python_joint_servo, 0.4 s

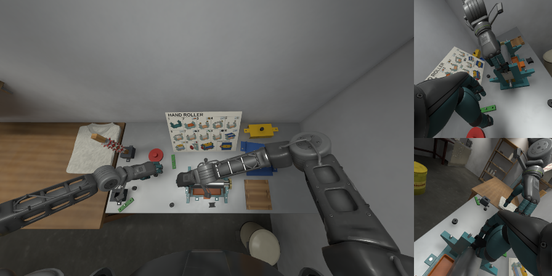R joints 67 15 -119 104 46 -27 17, 258 105 956, -3 2 -100, -6 100 2, 20, tips 15 29 124, 23 65 125, 6 64 126, -10 43 56. L joints 36 85 -86 125 72 -18 -27, 300 268 996, 0 0 -100, -47 88 -1, 48, tips 15 -15 126, 22 -80 127, 4 -77 127, -12 -67 119. Torso joints 585. Base. Head 0 69. Camera 216 0 1723, 36 0 -93, 0 -100 0
right.servo_j([1.161, 0.269, -2.082, 1.815, 0.811, -0.470, 0.288])
right.gripper.move(0.020)
right.move_thumb(0.015, 0.029, 0.124)
right.move_index(0.023, 0.065, 0.125)
right.move_middle(0.006, 0.064, 0.126)
right.move_ring(-0.010, 0.043, 0.056)
left.servo_j([0.630, 1.485, -1.502, 2.178, 1.259, -0.317, -0.463])
left.gripper.move(0.048)
left.move_thumb(0.015, -0.015, 0.126)
left.move_index(0.022, -0.080, 0.127)
left.move_middle(0.004, -0.077, 0.127)
left.move_ring(-0.012, -0.067, 0.119)
torso.move(0.585)
base.move(0.000, 0.000, 0.000)
head.move(0.001, 1.201)

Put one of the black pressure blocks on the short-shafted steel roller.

right.servo_j([1.160, 0.270, -2.082, 1.815, 0.810, -0.470, 0.289])
right.gripper.move(0.006)
right.move_thumb(0.016, 0.044, 0.120)
right.move_index(0.022, 0.059, 0.123)
right.move_middle(0.006, 0.056, 0.123)
left.gripper.move(0.096)
left.move_thumb(0.015, 0.013, 0.123)
left.move_index(0.024, -0.106, 0.125)
left.move_middle(0.006, -0.107, 0.125)
left.move_ring(-0.010, -0.040, 0.069)
